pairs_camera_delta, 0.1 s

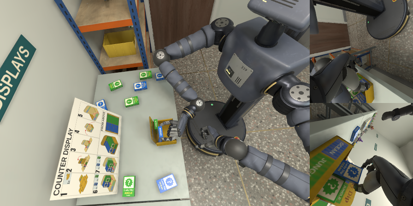R 38 142 727, -97 19 14, 10 86 -51, 34, tips 15 13 124, 15 80 125, 6 45 63, -10 42 56, -22 41 51. L 227 188 742, -62 36 69, -43 58 -69, 43, tips 15 -7 124, 15 -86 126, 6 -43 74, -10 -40 66, -22 -39 59. Base. Camera 829, -11 -49 -87

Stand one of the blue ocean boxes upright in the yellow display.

R: position x=+2 y=+14 z=+22 rotation rx=+0.1 ry=+0.0 rz=+0.0 grip=-15 thumb thumb_x=+1 thumb_y=+8 thumb_z=-1 index index_x=+1 index_y=-8 index_z=-1 middle middle_x=+0 middle_y=+0 middle_z=+0 ring ring_x=+0 ring_y=+0 ring_z=+1 little little_x=+0 little_y=+0 little_z=+0 | L: position x=+0 y=+0 z=+0 grip=-1 thumb thumb_x=+0 thumb_y=+0 thumb_z=+0 index index_x=+0 index_y=-1 index_z=+0 middle middle_x=+0 middle_y=+0 middle_z=+0 ring ring_x=+0 ring_y=+0 ring_z=+0 little little_x=+0 little_y=+0 little_z=+0 | base forward=+0 left=+0 turn_left=+0.0
